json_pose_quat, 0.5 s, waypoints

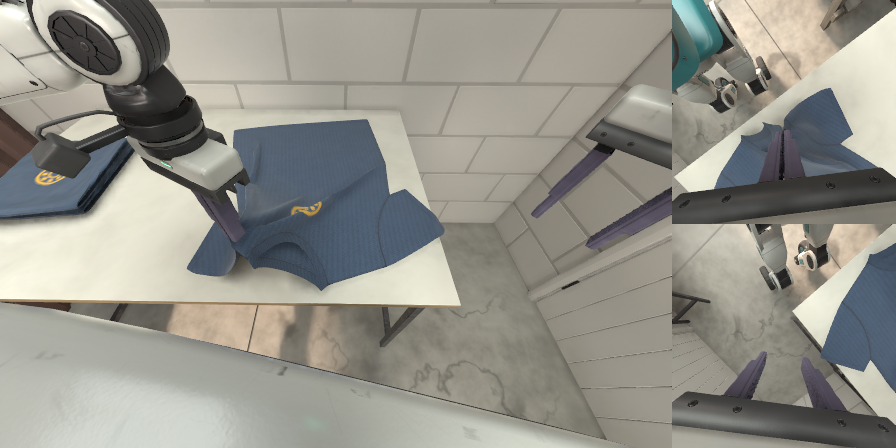R 411 -285 208, 0 0 -100, 62 79 0, 64. L 322 227 167, -1 0 -100, 31 95 0, 3. Base. Head 12 53. Camera 143 15 473, 59 12 -80, 20 -98 0
{"right": {"position": [0.411, -0.285, 0.208], "rotation": [0.000, -0.327, -0.945, -0.002], "gripper": 0.064}, "left": {"position": [0.322, 0.227, 0.167], "rotation": [0.004, -0.155, -0.988, 0.001], "gripper": 0.003}, "base": [0.000, 0.000, 0.000], "head": [0.201, 0.921]}

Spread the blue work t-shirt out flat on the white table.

{"right": {"position": [0.420, -0.340, 0.197], "rotation": [-0.001, -0.382, -0.924, 0.000], "gripper": 0.060}, "left": {"position": [0.320, 0.216, 0.186], "rotation": [0.003, -0.216, -0.976, 0.000], "gripper": 0.001}}
